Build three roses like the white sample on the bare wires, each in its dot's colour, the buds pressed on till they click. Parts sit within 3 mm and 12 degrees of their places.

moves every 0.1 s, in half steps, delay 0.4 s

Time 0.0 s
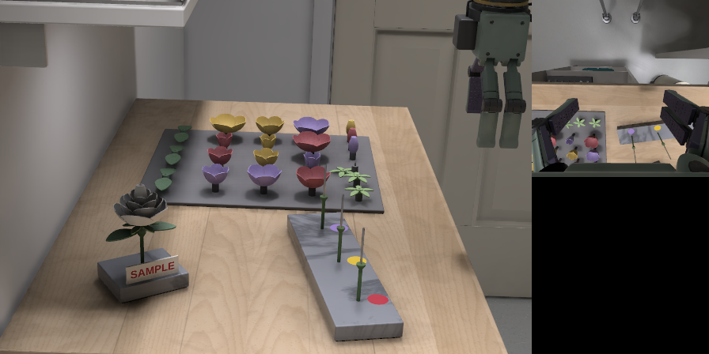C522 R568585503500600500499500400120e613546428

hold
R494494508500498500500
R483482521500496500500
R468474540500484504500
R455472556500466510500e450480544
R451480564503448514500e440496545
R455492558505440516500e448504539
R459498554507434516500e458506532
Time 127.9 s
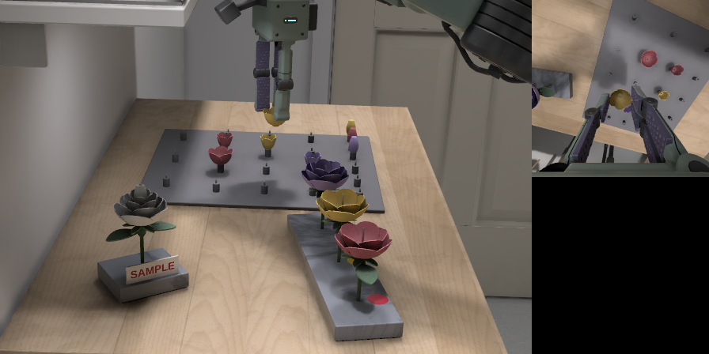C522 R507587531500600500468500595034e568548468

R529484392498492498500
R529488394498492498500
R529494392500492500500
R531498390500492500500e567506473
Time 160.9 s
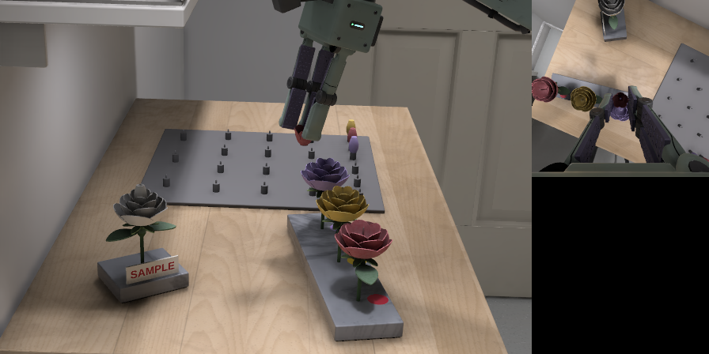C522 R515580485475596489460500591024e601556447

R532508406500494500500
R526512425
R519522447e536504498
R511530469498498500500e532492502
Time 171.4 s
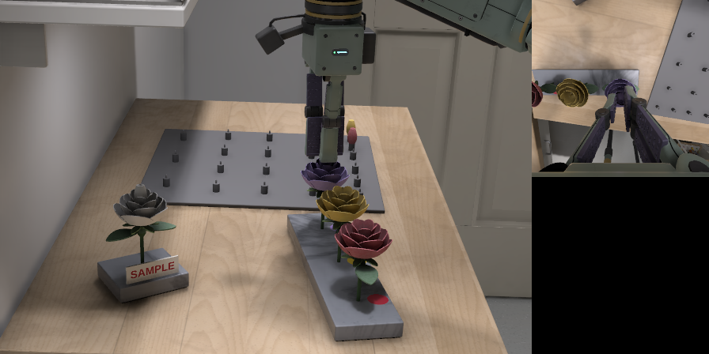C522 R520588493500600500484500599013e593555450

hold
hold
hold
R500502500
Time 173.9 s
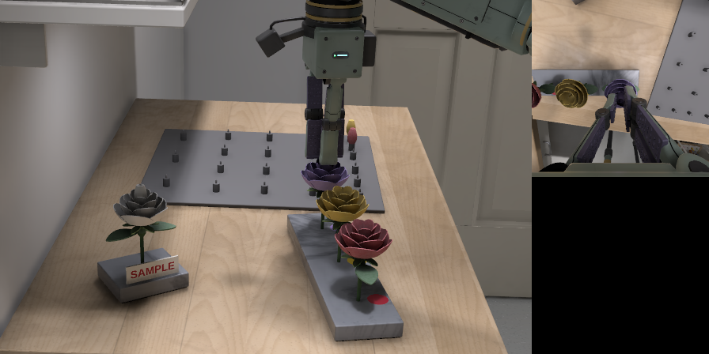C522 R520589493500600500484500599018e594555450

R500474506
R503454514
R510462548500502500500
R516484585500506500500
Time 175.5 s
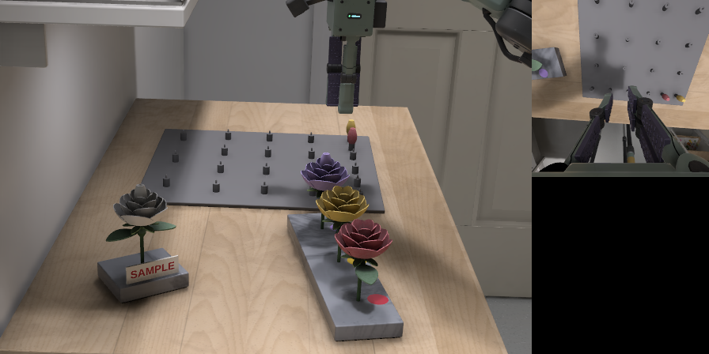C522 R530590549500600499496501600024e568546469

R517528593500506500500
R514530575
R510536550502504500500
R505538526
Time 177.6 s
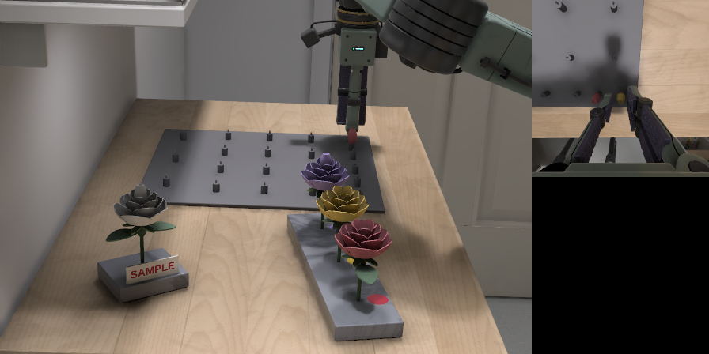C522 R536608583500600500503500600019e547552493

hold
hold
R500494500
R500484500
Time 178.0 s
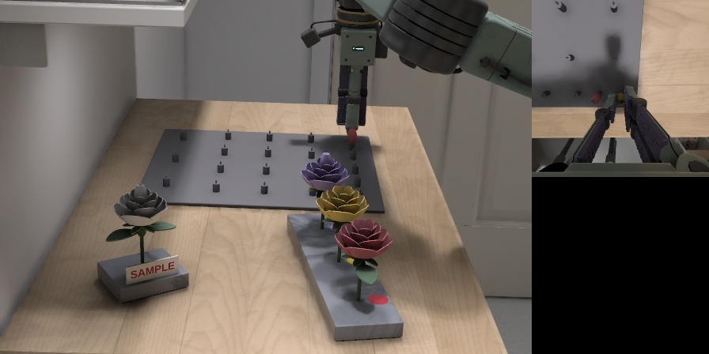C522 R536608583500600500503500600012e547552493

R500462500
R500442496
R497430472500498500496
R493432444500496500509
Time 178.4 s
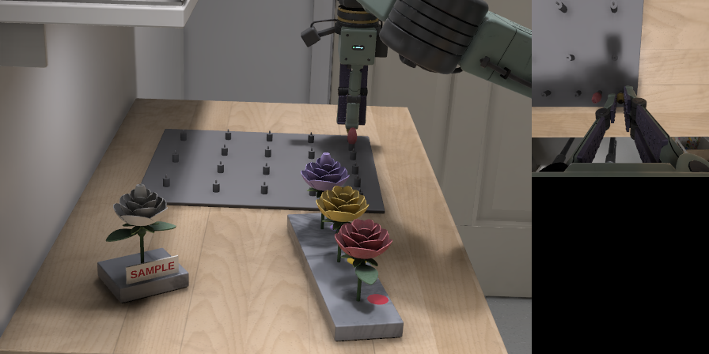C522 R536607583500600500503500600011e547551493

R490450416500496500490e539500434
R487472399498496500500e544514424
R485484391498494498509e550518421
R487484389498494498500e554520423
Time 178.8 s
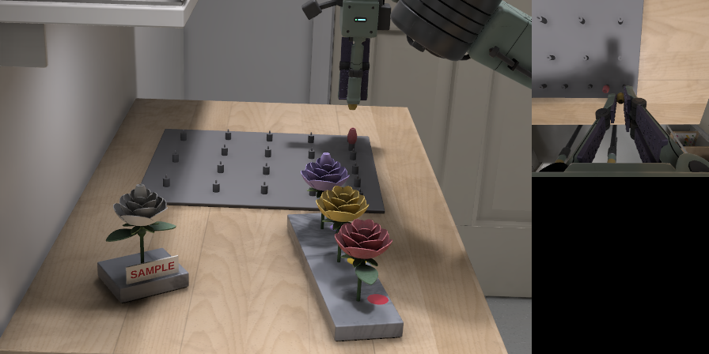C522 R536593577500600500502500600011e552546489

R487482391500494500490e555522431
R487484393498496500509
R487484393498496500500
R487484393498494500500e576492448
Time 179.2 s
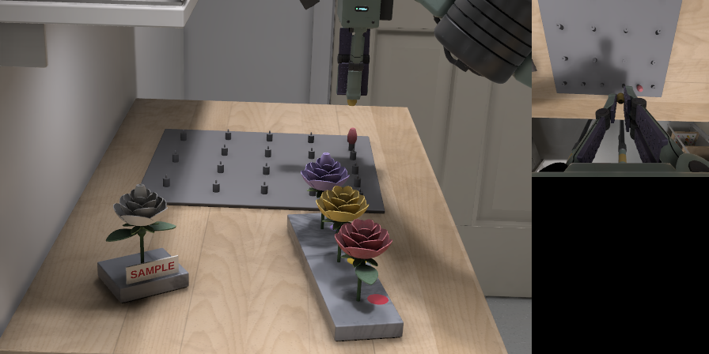C522 R533588555500600500498500600011e563550472

R487484389498494500500e578490454
R487484391498494500500e568500461
R485488391500494500500e573490468
R487490391500494500500e567488475
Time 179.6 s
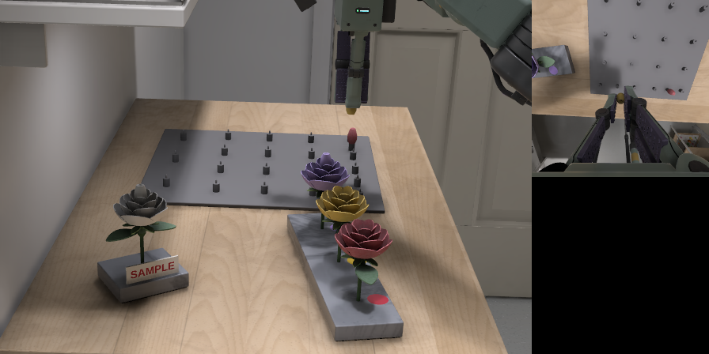C522 R530585532500600501494499600011e576553459

R489492392498494500500e555500477
R487494393498496500500e555490485
R485496389498496500500e552488489
R487498393498494500500
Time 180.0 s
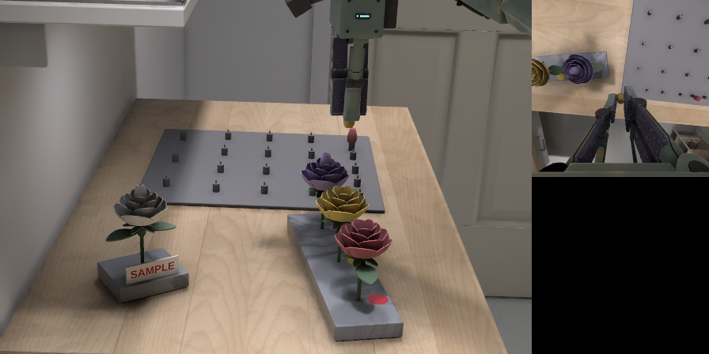C522 R528582508500600501490499600011e592551452

R487504403
R490510418498496500500
R493520442
R494528466e514504495
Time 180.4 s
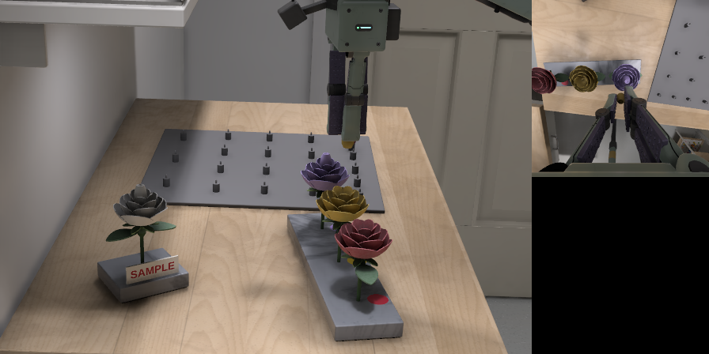C522 R525581485500600500486500599011e601551449

R495522486e512498497
R500508498e506498500
hold
hold
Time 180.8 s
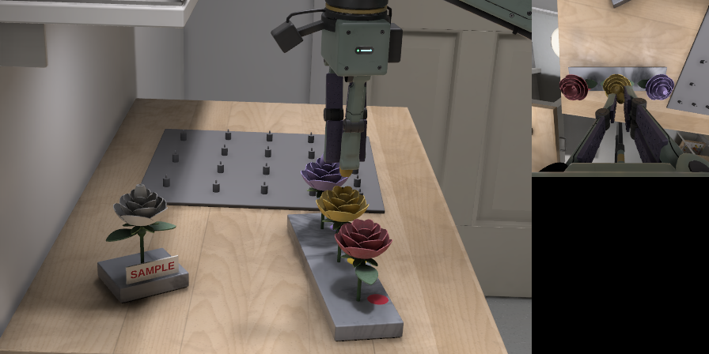C522 R523585472500600500484500599011e605553447

R500502500
R500506500
R500510500
R500510500
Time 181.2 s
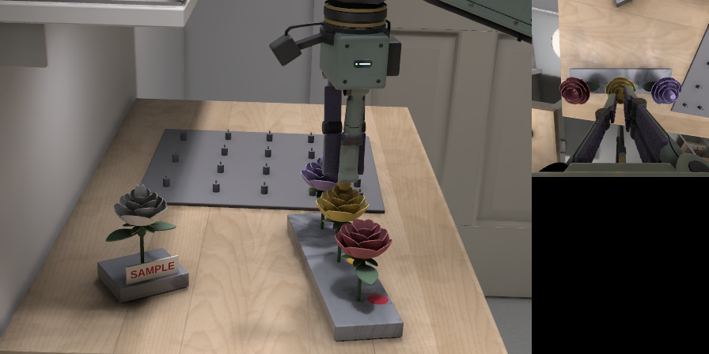C522 R523586472500600500485500599011e605553447

R500508500
R500506500
R500506500
R500506500502498500510
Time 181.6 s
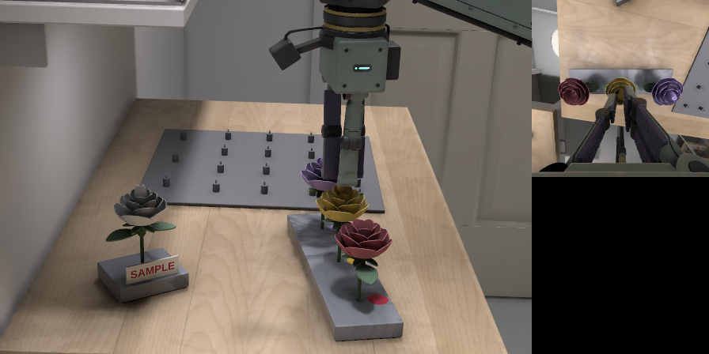C522 R523587472500600500485500599011e605554447

R500504500502498500506
R500500500500500500500
hold
hold
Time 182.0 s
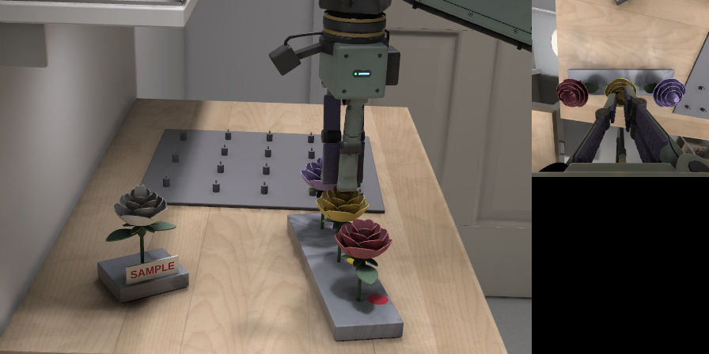C522 R523588472500600500484500599012e606554447

R500500500500500500491
hold
hold
hold
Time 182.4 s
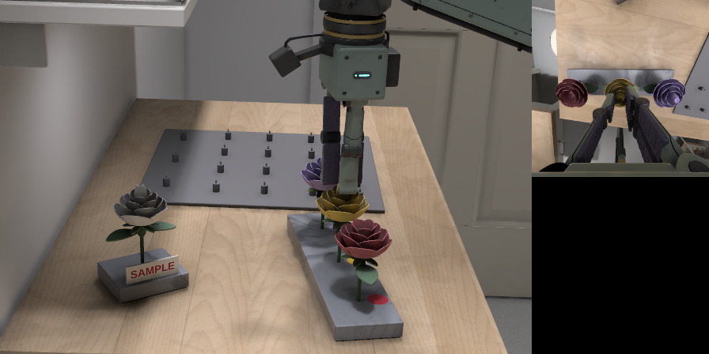C522 R523588472500600500484500599018e606555447

R500502500
R500508500500500500497
R500514500
R500520500
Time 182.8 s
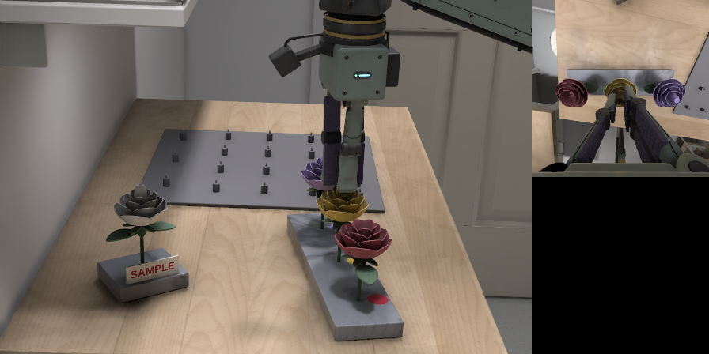C522 R523589471500600500484500599011e606555447

R498524500
hold
R500524500
R500522502
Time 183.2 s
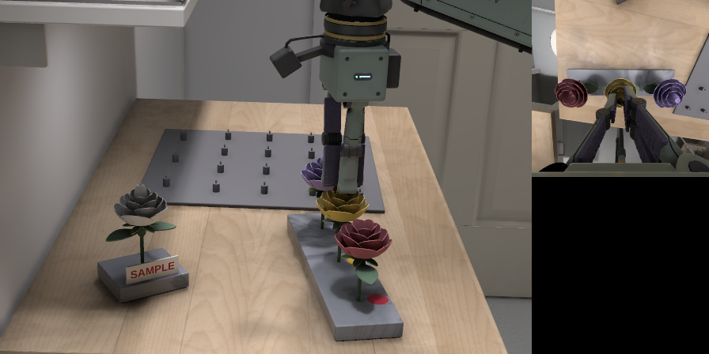C522 R523589472499600500484500599011e606555446

hold
R500520502
R500510502
R500502502
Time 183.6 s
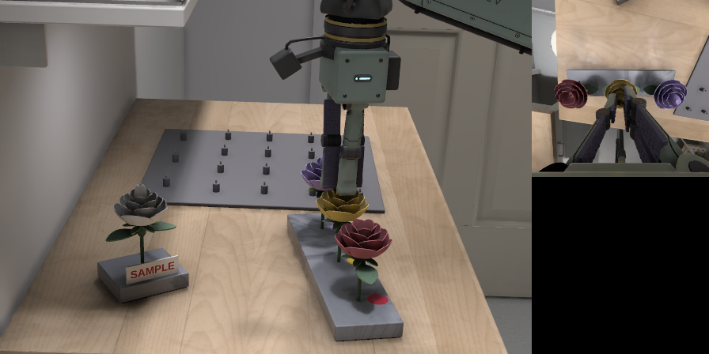C522 R523589471499600499484500599010e606555446

R500498502
hold
hold
hold
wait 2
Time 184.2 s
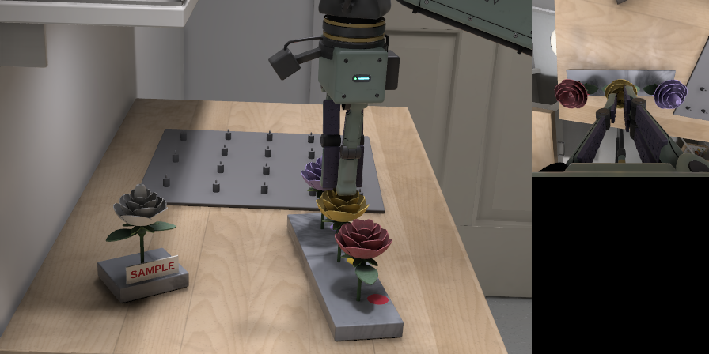C522 R523589471500600500484500599010e606555447

R500498502500500500514
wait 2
R500502500
R500498500
R500474502
R503452512
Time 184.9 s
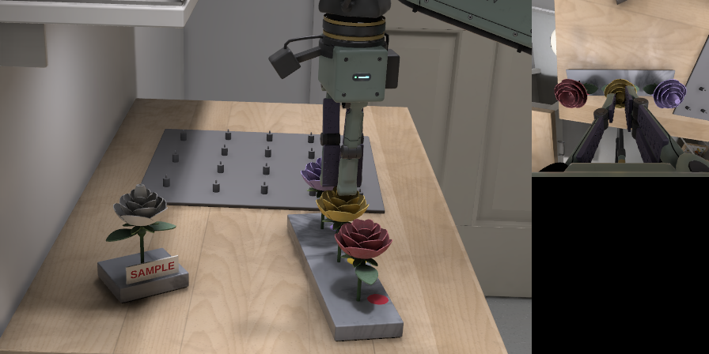C522 R523589472500600500484500599022e606555447

R506458548500504500500
R510480584500506500500
R513498603500506500500
R515508611500506500500
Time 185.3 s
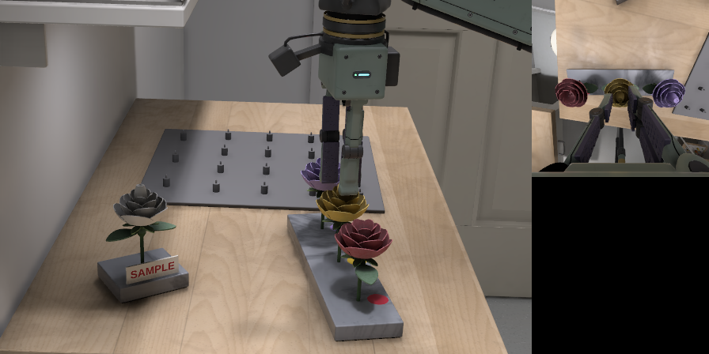C522 R523585472500600500484500599025e605552448

R515512609502504500500
R513514609502506500500
R513516607502506500500
R513518609502506500500
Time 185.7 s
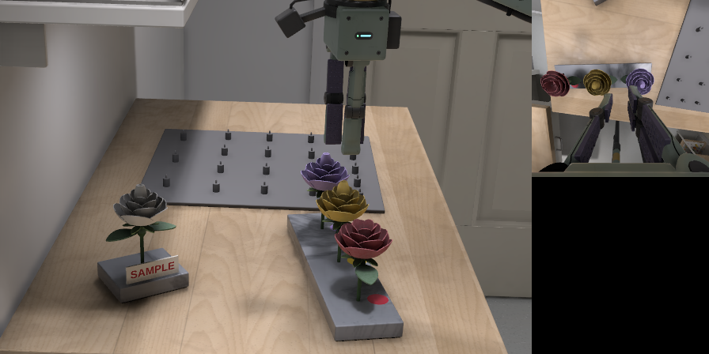C522 R525582490500600499488501599025e601548451

R513520607502506498500e439500525
R513522607500506498500e423514528
R513522609502506500500e428508534
R513522607502506502500e426510540
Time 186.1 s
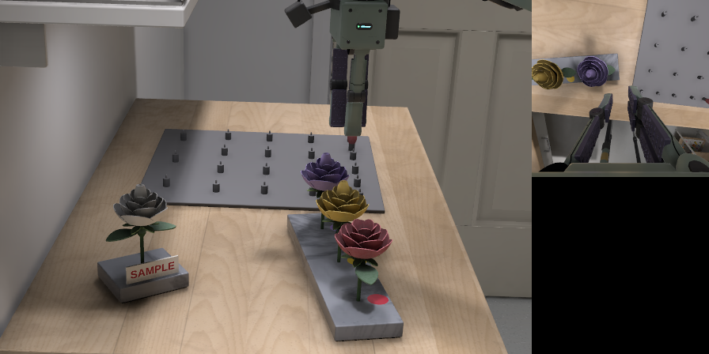C522 R528585513500600500492500600025e593544455

R515522607502506500500e420516546
R513522607502506500500e425506556
R513522607500506500500e423508564
R513522601500506500500e423518568
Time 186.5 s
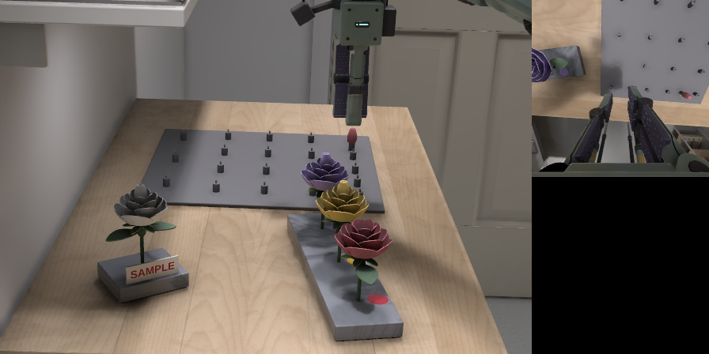C522 R531589536500600500496500600025e577546463

R510526592e435516563
R508530574502504500500
R506536550
R503538528
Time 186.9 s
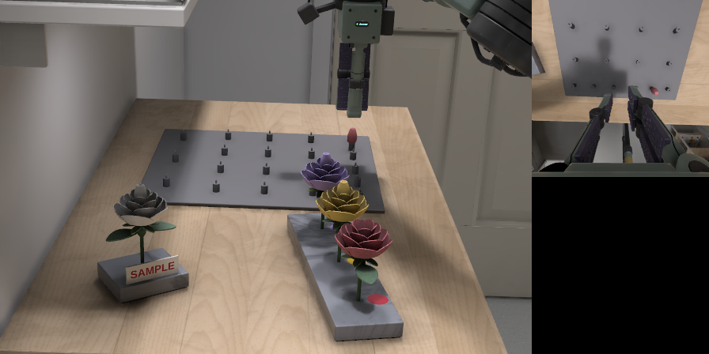C522 R534594559500600499501501600025e560548476

R500524510
R500508502
hold
hold
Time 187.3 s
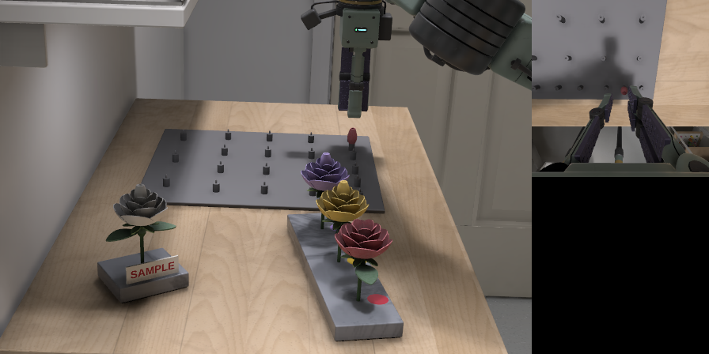C522 R536601572500600499503501600025e553549485

R500512498
R502524498
R502526498
R500522500
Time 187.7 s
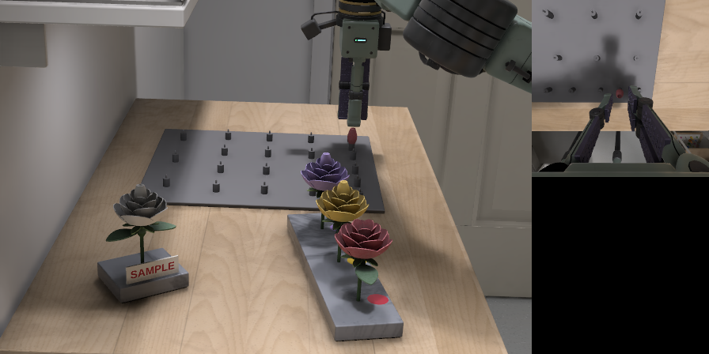C522 R536603573500600500503500600025e553550485

R500512500
hold
hold
R500500500500500500486
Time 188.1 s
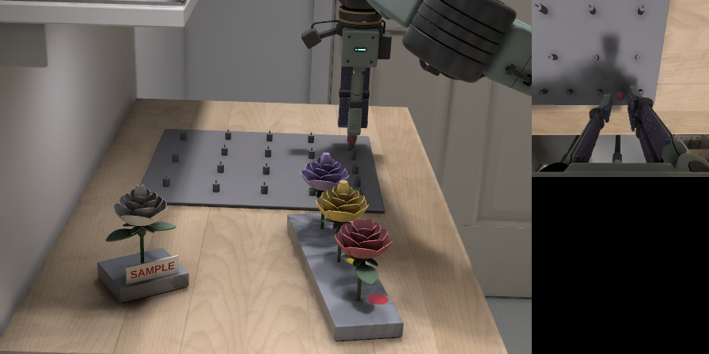C522 R536607573500600500503500600025e552552484

hold
hold
hold
hold
hold
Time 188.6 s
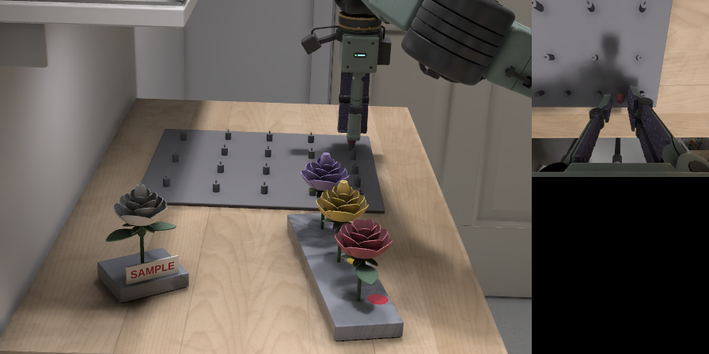C522 R536609573500600500503500600023e552552484

hold
hold
R500494500
R500484500
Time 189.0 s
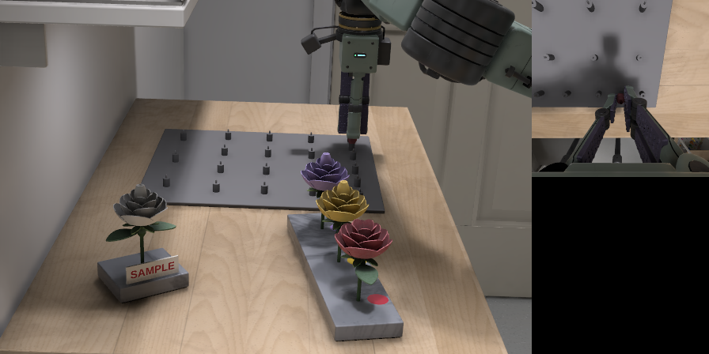C522 R536609573500600500503500600012e552552484

R500462500
R500442494
R497430472
R495430444500498500500
R492448416500496500500e545504440
R491470400500494500500
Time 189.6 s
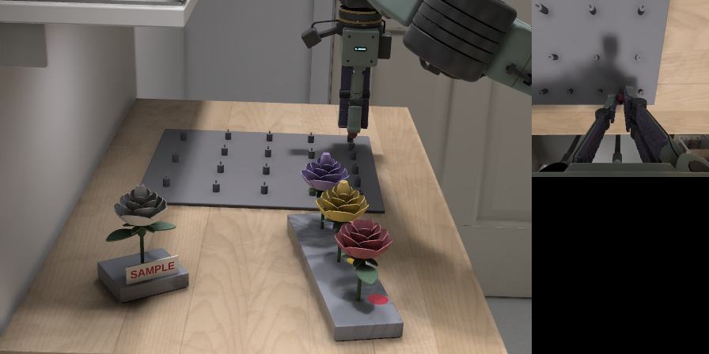C522 R536603573500600500503500600012e554549484

R491482392
R493482390498496498500
R493482390498494498500
R491482390498494500500
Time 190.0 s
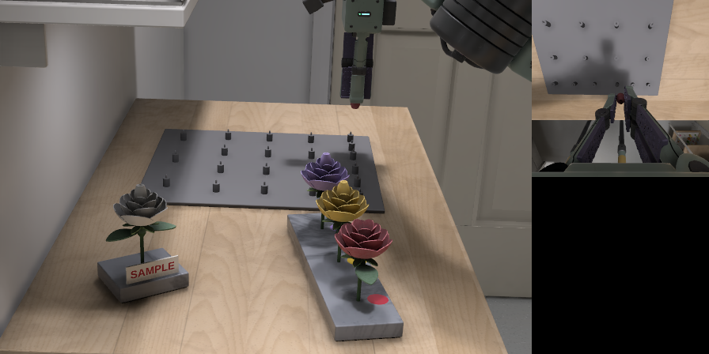C522 R535590560500600501501499600012e563549473

R491482388498496500500e580498450
R491482388498496500500e580494458
R493484388498494500500e580488466
R491488392500494500500e575490472
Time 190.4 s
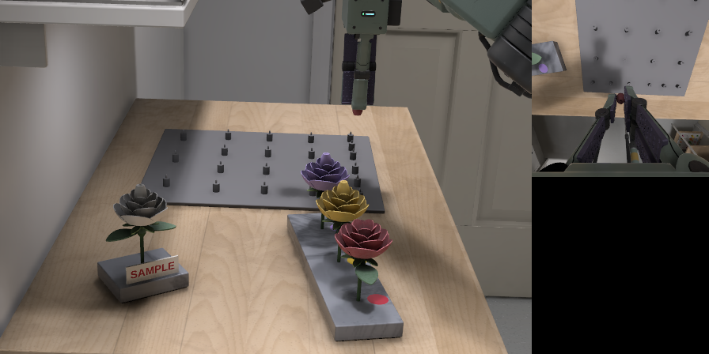C522 R533586537500600501497499600012e576553459

R491490390e563498477
R491492392498496500500e559496483
R491494392498494500500e558488489
R493496390498494500500e548496490
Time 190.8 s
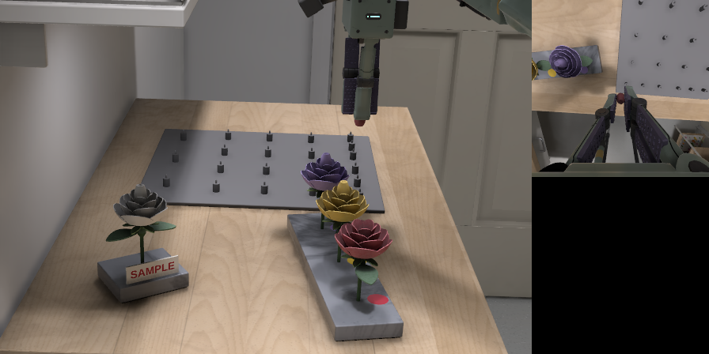C522 R532583513500600500494500600012e593551451

R493498390498496500500
R491500388498496500500e534500494
R491500392498494500500e532484502
R491500394498494500500e522490501
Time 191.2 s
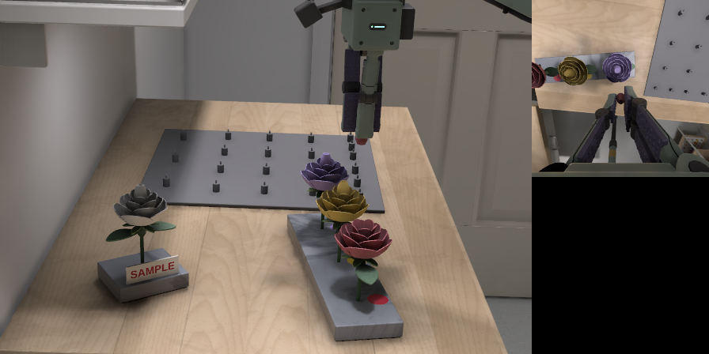C522 R530581490500600501490499600012e605551448

R491504400498496500500
R492510416500496500500
R495520442
R496528468
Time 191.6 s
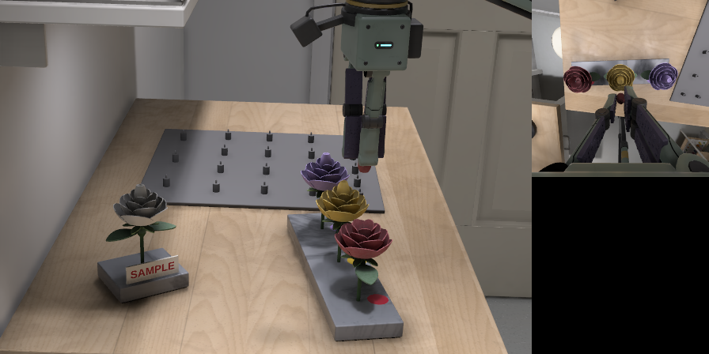C522 R528581467500600500486500599012e611550447

R497522486
hold
hold
R500500502
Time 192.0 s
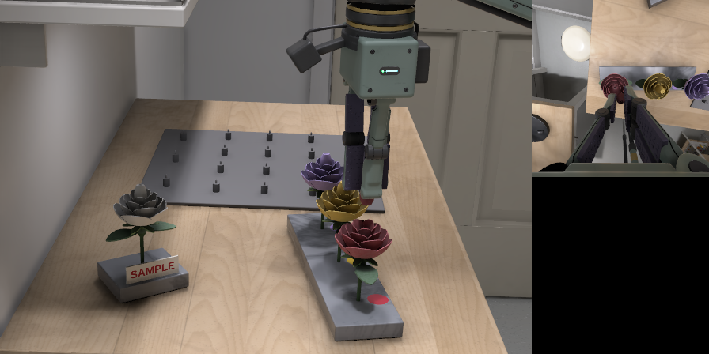C522 R527584451500600501484499599012e612553446

hold
R498504500
R498508500
R498510500
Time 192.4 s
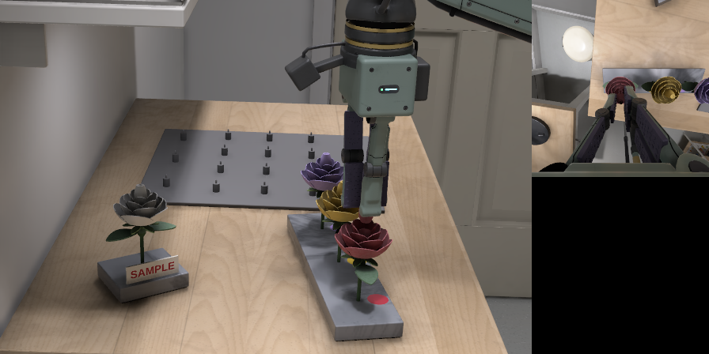C522 R527585450500600500484500599012e612554446

R498510500
R500508500
R500506500
R500506500
